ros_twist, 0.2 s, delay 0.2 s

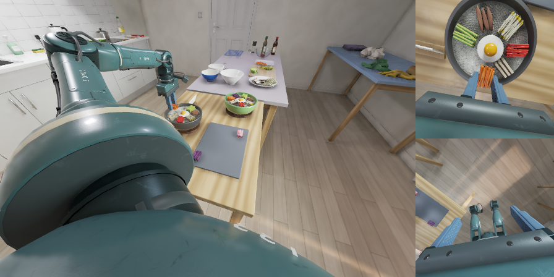R 410 -72 350, 0 0 -100, 0 -100 0, 110. L 307 672 108, 1 -1 -100, -83 -56 0, 28. Base. Head 53 43. Camera 79 67 462, 44 59 -68, 80 -60 0

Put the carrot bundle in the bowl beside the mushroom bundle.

right_twist: {linear: {x: 0.000, y: 0.000, z: 0.000}, angular: {x: 0.00, y: 0.00, z: 0.00}}
right_gripper: {position: 0.110}
left_twist: {linear: {x: 0.000, y: 0.000, z: 0.000}, angular: {x: 0.00, y: 0.00, z: 0.00}}
left_gripper: {position: 0.027}
cmd_vel: {linear: {x: 0.000, y: 0.000}, angular: {z: 0.00}}
head: {pan: 0.00, tilt: 0.00}
